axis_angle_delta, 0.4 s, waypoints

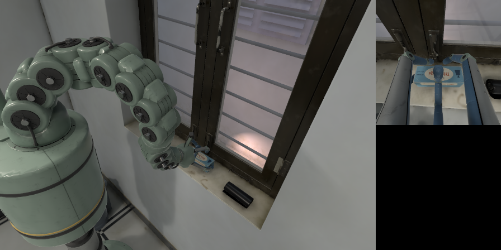R 530 -194 72, 82 5 -58, -43 -61 -66, 82, tips 0 -30 191, 28 -9 191, 43 59 196, 23 -32 115, -67 -22 196. Camera -67 -620 793, 60 52 -61, 68 -73 5

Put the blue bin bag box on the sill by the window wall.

position: -0.4 15.5 0.6; rotation: 0.07 0.95 -0.29 2.9; gripper: 6.7; thumb: 0.0 0.0 0.0; index: 0.0 0.0 0.0; middle: -0.5 -0.7 0.1; ring: 0.0 0.0 0.0; little: 0.8 0.3 0.1
